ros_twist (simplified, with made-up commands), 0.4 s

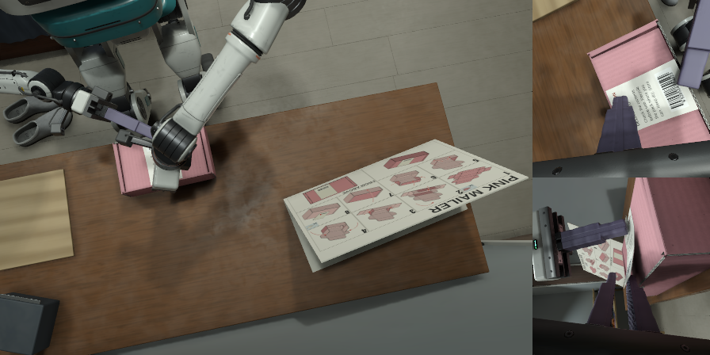R 393 32 95, 65 75 -13, -22 2 -98, 17. L 491 25 86, -2 -34 -94, -94 33 -10, 0. Camera 705 211 997, -15 5 -99, 29 96 0

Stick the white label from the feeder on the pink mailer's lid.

right_twist: {linear: {x: -0.033, y: 0.003, z: 0.007}, angular: {x: 0.00, y: 0.00, z: 0.00}}
right_gripper: {position: 0.018}
left_twist: {linear: {x: 0.000, y: 0.000, z: 0.000}, angular: {x: 0.00, y: 0.00, z: 0.00}}
left_gripper: {position: 0.000}
